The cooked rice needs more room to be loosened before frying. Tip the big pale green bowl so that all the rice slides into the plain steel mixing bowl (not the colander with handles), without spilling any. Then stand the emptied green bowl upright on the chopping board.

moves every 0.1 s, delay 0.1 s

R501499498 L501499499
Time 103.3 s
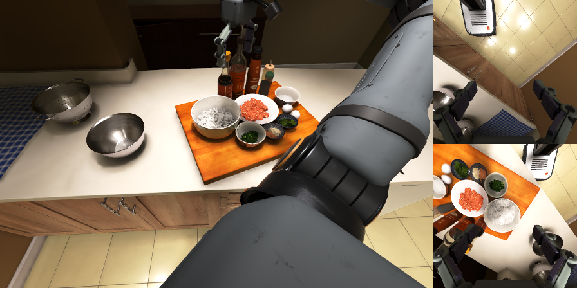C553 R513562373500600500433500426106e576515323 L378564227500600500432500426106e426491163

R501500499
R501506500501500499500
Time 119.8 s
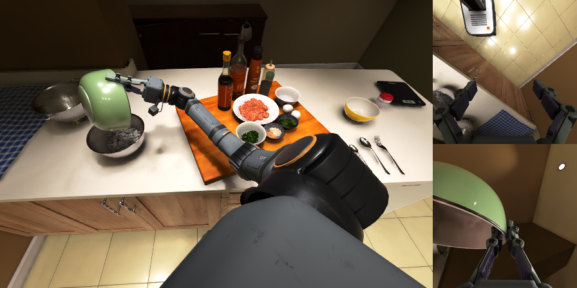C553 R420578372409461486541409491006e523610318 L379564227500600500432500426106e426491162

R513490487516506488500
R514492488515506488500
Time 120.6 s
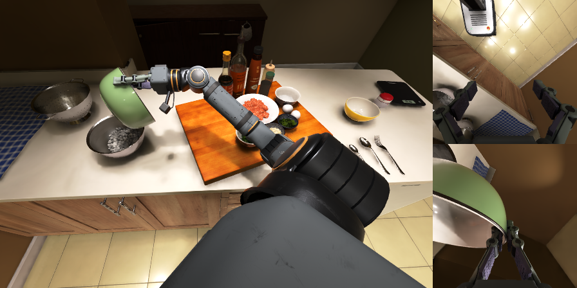C553 R430576365400503495500412453006e546605322 L378564227500600500432500426106e426491162

R522508495514505484500
R522509497513505483500
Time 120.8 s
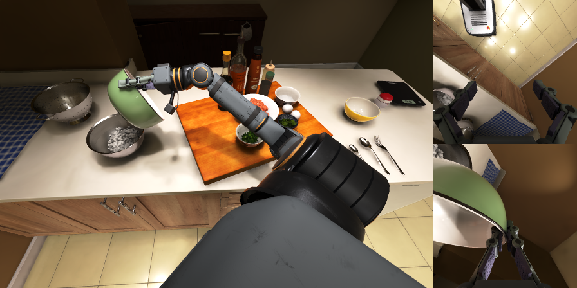C553 R434578365401514499489416446006e553601324 L378564227500600500432500426106e426491162

R523512498512505483500
R524513499512505483500
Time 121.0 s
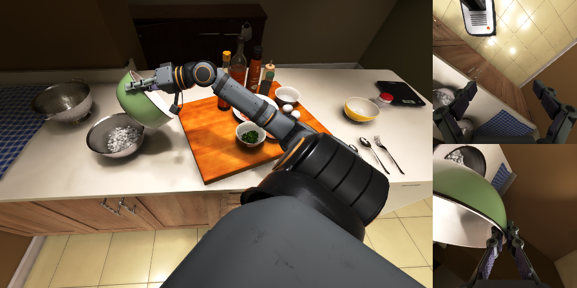C553 R437580364403525504477422441006e559596326 L378564227500600500432500426106e426491162

R525516500512505482500
R526517500511505481500
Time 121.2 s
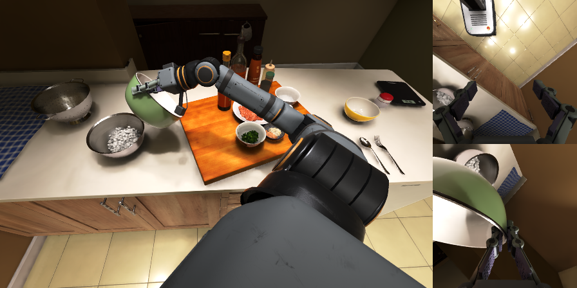C553 R442583364407535509467429437006e564591328 L378564227500600500432500426106e426491162

R526519501511505480500
R526521502510505480500
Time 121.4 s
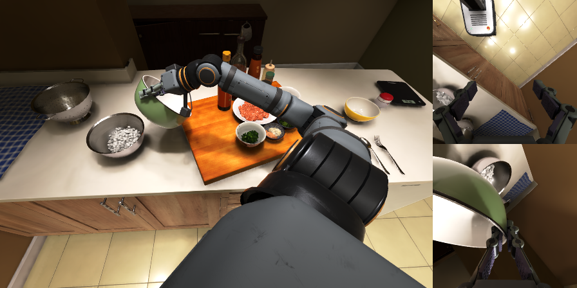C553 R446587365412546515457438435006e569584329 L378564227500600500433500426106e426491162

R526523504510505480500
R527524504509504480500
